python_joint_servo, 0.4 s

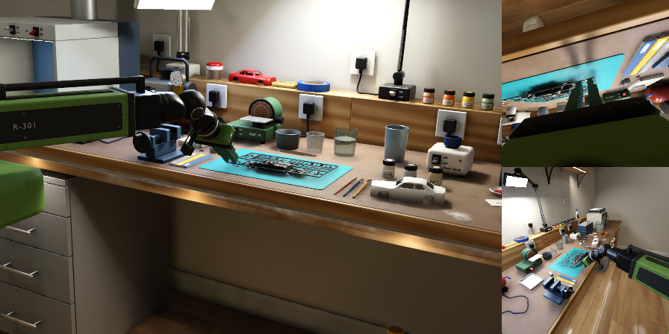R joints -65 47 26 -47 -35, 288 709 39, 0 76 -66, -100 1 0, 13. Torso joints 507. Camera 1092 -702 470, -45 85 -27, 88 47 3
arm.servo_j([-1.138, 0.047, 0.447, -0.813, -0.604])
arm.gripper.move(0.013)
torso.move(0.507)

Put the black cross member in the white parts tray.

arm.servo_j([-1.152, 0.058, 0.384, -0.847, -0.551])
